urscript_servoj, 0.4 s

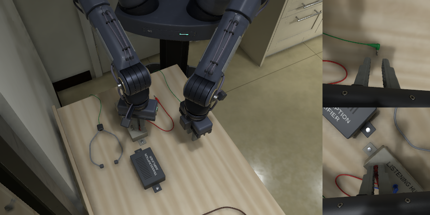R joints -4 70 25 58 -47 68 -139, 613 -41 854, 1 0 -100, -6 -100 0, 7. L joints -2 64 8 63 -32 60 -31, 614 130 841, 0 0 -100, 82 58 0, 20. Torso joints 522. Camera 1097 97 1667, -57 -8 -82, -14 99 0
servoj([-0.0766, 1.2184, 0.4317, 1.0046, -0.8206, 1.1872, -2.4230]) # right
rq_move(240) # right
servoj([-0.0434, 1.1089, 0.1462, 1.0957, -0.5563, 1.0504, -0.5379]) # left
rq_move(209) # left
set_torso([0.522])

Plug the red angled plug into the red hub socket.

servoj([-0.0725, 1.2383, 0.4244, 1.0038, -0.8256, 1.1693, -2.4218]) # right
rq_move(255) # right
servoj([-0.0432, 1.1103, 0.1463, 1.0930, -0.5560, 1.0519, -0.5388]) # left
